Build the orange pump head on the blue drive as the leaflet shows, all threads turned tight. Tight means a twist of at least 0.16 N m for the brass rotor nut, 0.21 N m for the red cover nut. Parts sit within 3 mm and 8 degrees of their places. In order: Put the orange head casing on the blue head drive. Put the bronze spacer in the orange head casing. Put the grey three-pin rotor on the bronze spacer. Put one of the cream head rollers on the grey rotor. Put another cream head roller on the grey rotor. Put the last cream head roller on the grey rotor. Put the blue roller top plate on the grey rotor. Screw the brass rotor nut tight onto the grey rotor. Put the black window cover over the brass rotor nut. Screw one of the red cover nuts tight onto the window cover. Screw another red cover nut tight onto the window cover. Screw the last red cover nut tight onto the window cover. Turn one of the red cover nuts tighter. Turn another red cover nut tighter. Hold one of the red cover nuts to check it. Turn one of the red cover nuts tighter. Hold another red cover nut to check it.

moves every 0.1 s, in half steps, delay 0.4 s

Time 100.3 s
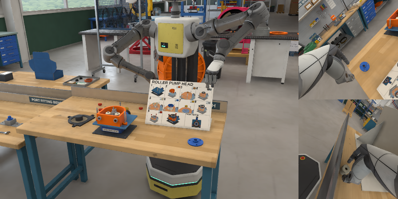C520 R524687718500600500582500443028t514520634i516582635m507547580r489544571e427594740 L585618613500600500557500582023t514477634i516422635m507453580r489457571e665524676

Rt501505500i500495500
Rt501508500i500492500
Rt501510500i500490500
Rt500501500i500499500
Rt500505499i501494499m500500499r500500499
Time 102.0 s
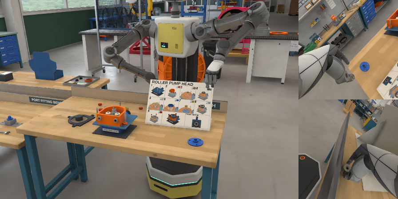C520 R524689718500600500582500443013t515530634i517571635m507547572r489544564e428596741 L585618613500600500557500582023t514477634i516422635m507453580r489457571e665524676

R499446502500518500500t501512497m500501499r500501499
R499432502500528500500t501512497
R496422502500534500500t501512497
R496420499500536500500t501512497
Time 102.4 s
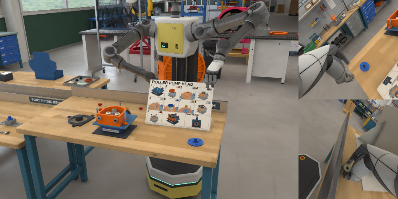C520 R524687718500600500582500443014t515530634i517571635m507548569r489546561e427595741 L585618613500600500557500582023t514477634i516422635m507453580r489457571e665524676

R495420496499536502500t501512497
R494420495499536502500t501512497
R492420494500536500500t501512497
R490422493500536500500t501512497
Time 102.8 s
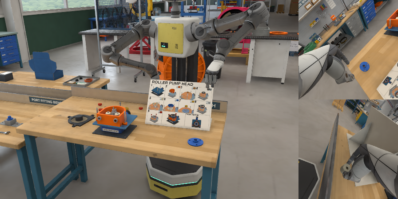C520 R524673717500600500569500428014t515530634i517571635m507549568r489546560e423595746 L585618613500600500557500582023t514477634i516422635m507453580r489457571e665524676

R489422492499536502500t501512497
R486422489499536502500t501511497
R484422485500536500500t501512497
R479424482502536501500t501511497e518478466
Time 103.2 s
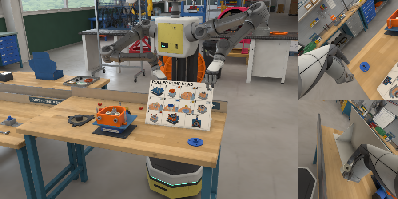C520 R522655716500600500547500412014t515530634i517571635m507549568r489546560e423595747 L585618613500600500557500582023t514477634i516422635m507453580r489457571e665524676

R475428477500536503500t501511497e517466460
R472430474500536503500t501511497e511430451
R467434471499536502500t501512497e502402454
R463438465500536500500t501512497e495392466
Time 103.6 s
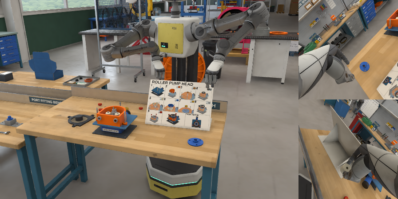C520 R519638713501600500521499402014t515530634i517571635m507549568r489546560e425592741 L585618613500600500557500582023t514477634i516422635m507453580r489457571e665524676

R457446461502536501500t500511497e490394480
R452454457502536501500t500511497e489396492
R449462455499536502500t500511497e490406500
R447470451499536502500t500512497e490434507 Le501506496
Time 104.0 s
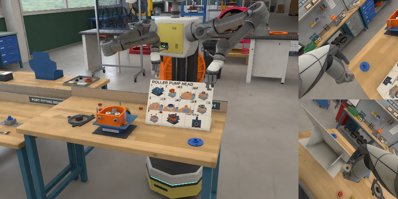C520 R512623707500600500494500400014t515530633i517571635m507549568r489546560e427579733 L585618613500600500557500582023t514477634i516422635m507453580r489457571e665524676

R444482448500536500500t500512497e488468509
R441490449500536500500t500511497e489490512
R441496449499536502500t500511497e495488506
R443504450499536502500t500511497e499476502
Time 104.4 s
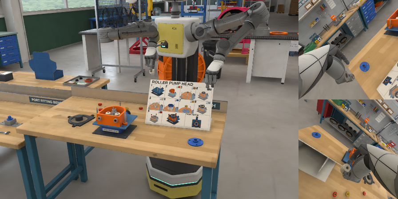C520 R502613697500600500466500406014t515529633i517571635m507549568r489546560e425556730 L585618613500600500557500582023t514477634i516422635m507453580r489457571e665524676

R444510448499536502500t500512497e501484498
R445516449497536500500t500512497
R446524452499536502500t500511497
R444526451499536502500t500511497
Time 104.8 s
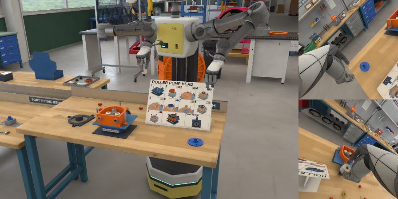C520 R489611685500600501441501419014t515529633i517571635m507549568r489546560e422551733 L585618613500600500557500582023t514477634i516422635m507453580r489457571e665524677

R446530452499536502500t500511497
R449532455499534502500t500511498
R451536456497534500500t500511498
R451538456497536500500t500512497
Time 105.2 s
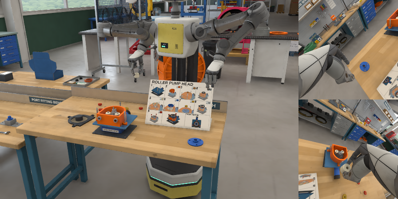C520 R477614673500600501421500438014t515529633i517571635m507549568r489546560e423551732 L585618613500600500557500582023t514477634i516422635m507453580r489457571e665524677

R452542457499536502500t500512497
R454544458499534502500t500512497
R454548458497536500500t500511497
R455552459497536500500t500511497
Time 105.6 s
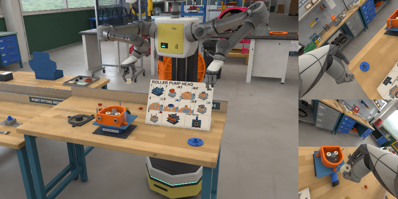C520 R465621662500600501408500462014t515529634i517571635m507549568r489546560e426556729 L585618613500600500557500582023t514477634i516422635m507453580r489457571e665524677

R459554462499536502500t500512497
R464556468499534502500t500512497
R475560479497528500500t500512497
R486558489497520500500t500511497
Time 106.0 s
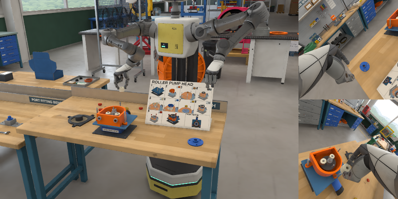C520 R454631652500600501401500489014t515529634i517571635m507549568r489546560e431562724 L585618613500600500557500582023t514477634i516422635m507453580r489457571e665524677

R494548498499512502500t500511497
R499532502t500512497
R500516503t500512497e512520501
Rt500512497e506512502
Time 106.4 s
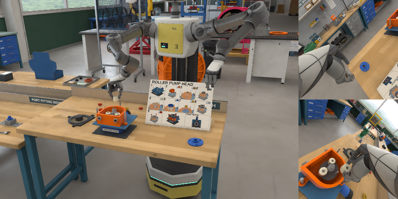C520 R446644644500600501401500515014t515529634i517571635m507549568r489546560e441570718 L585618613500600500557500582023t514477634i516422635m507453580r489457571e665524677

Rt500511497
Rt500511497
Rt500512497
Rt500512497
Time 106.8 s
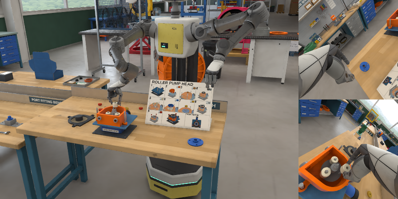C520 R445652643500600501402499520014t515529634i517571635m507549568r489546560e445576717 L585618613500600500557500582023t514477634i516422635m507453580r489457571e665524677

R500498503498500499500t500512497
R501500506t500511497
R501504508t500511497
R500510507t500512497
R499514504t500512497
R499516504t500511497
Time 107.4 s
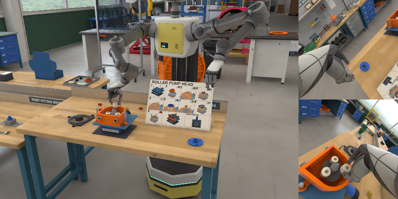C520 R445652643500600500402500520014t515529634i517571635m507549568r489546560e445576717 L585618613500600500557500582023t514477634i516422635m507453580r489457571e665524677

R499516504t500511497
R499514504t500511497
R500514503t500512497
R500520503t500512497
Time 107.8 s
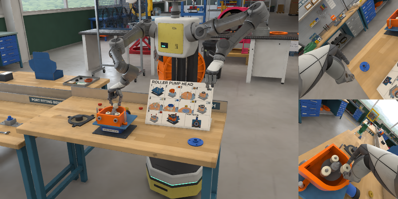C520 R445655643500600500402500520014t515529633i517571635m507549568r489546560e445577718 L585618613500600500557500582023t514477634i516422635m507453580r489457571e665524677

R500524503t500511497
R499518504t500511497
R499512504t500511497
R499508504t500512497
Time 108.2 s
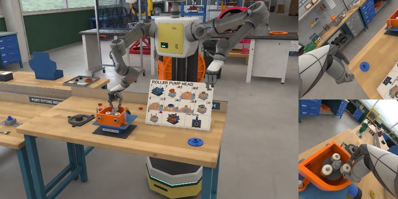C520 R445658644500600500402500520014t515529633i517571635m507549568r489546560e446579717 L585618613500600500557500582023t514477634i516422635m507453580r489457571e665524677

R499506504t500512497
Rt500511497
Rt500511497
Rt500511497
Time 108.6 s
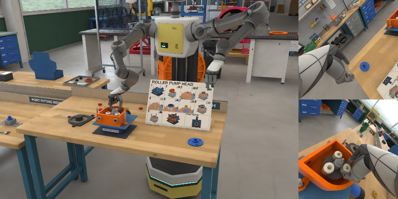C520 R445663644500600500402500520014t515529633i517571635m507549568r489546560e448582717 L585618613500600500557500582023t514477634i516422635m507453580r489457571e665524677

R500498503t500511498
Rt500511498
Rt500512497
Rt500509498i501492498 L499500504500502500500t500502500i500498500
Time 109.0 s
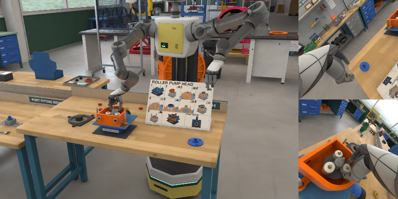C520 R445664644500600500402500520014t515529633i517571635m507549568r489546560e448582717 L585618613500600500557500582023t514477634i516422635m507453580r489457571e665524677

Rt500503499i500497499 L496512499500510500500t499503500i500497500
R499494504t500499500i500501500 L490528493500520500500
R500480503 L486540489500528500500
R500462503t500499500 L482548487500532500500
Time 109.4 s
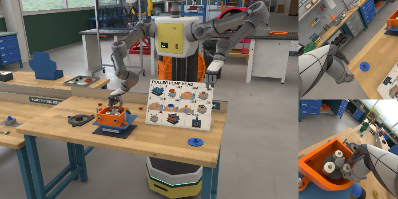C520 R445664643500600500402500520014t515529634i517571635m507549568r489546560e448582717 L585618613500600500557500582023t514477634i516422635m507453580r489457571e665524677

R499442504t500499500i500501500 L484550485498534499500e495568469
R497428508498498499500t499497500i500503500 L482548487497534500500
R487424528498490499500 L481548486497536500500
R472430551500480500500i500503500m500499505r500498504e425466547 L482550487498536499500
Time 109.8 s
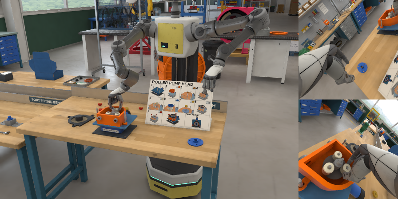C520 R445661643500600500402500520017t515528634i516573635m507549568r489546560e447582717 L582626610500600501570499571027t514479634i516419635m507453580r489457571e666533674

R459444572503474500500t500498500m500498508r500497507e414470566 L481548486498534499500
R453460587503472500500i500502500m500498508r500498508e413470577 L481548486498534499500
R450468595501472498500m499500506r500499506e414464586 L482550487498536499500
R450472595501472498500m499500504r500500504e421464593 L484550485500536500500
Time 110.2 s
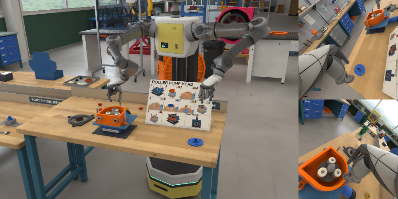C520 R444646647500600499401500514021t514525634i516576635m507549568r489546560e439573720 L579638606500600500587500550027t514479634i516419635m507453580r489457571e664546667

R451472596503472500500e432470599 L484550485500536500500
R448472596503472500500m500500502 L484548485498536499500
R448476596501472498500r500500501 L482550487498536499500
R448478596501472498500 L481550486498534499500
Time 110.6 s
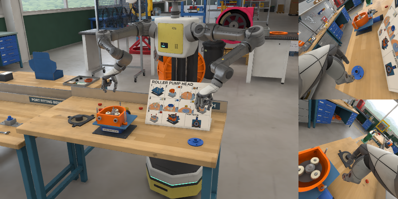C520 R433638665500600499400500493023t514524634i516578635m507547578r489543569e419565738 L574650602500600500597500525027t514479634i516419635m507453580r489457571e658557660

R450478595501472498500 L482550484498534499500
R450478595501472498500 L484550485498536499500
R450478595500472500500 L484550485498536499500
R450478595500472500500 L484550485498534499500
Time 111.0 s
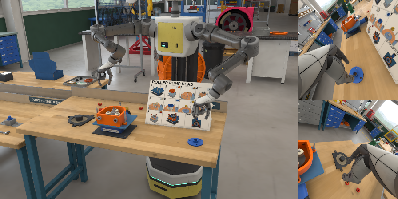C520 R423632686500600499404500472023t514523634i517579635m506546580r489544571e405558762 L571661599500600500600500498027t514479634i516419635m507453580r489457571e650571655

R451478596501472498500 L484550488498534499500
R450478595501472498500 L486548489498532499500
R448480596500474500500 L490538493498520499500
R450480595500474500500 L497528498498508499500
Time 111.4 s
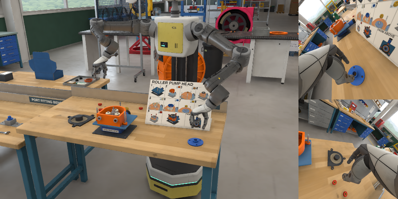C520 R412627706500600499413500451023t514523634i517579635m507546580r489544571e399549790 L567673595500600500596500471027t514479634i516419635m507453580r489457571e637584650

R454480593501472498500 L502514501
R456480587500474497500
R461484576498478499500
R467488561500482500500
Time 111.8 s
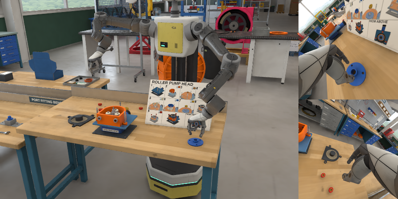C520 R401623727500600500425500434023t514523634i517579635m507546580r489544571e402539820 L564683592499600500588501453027t514479634i516419635m507453580r489457571e621594647

R475492544500488500500
R483494530500492500500
R492496517
R498496506500498500500
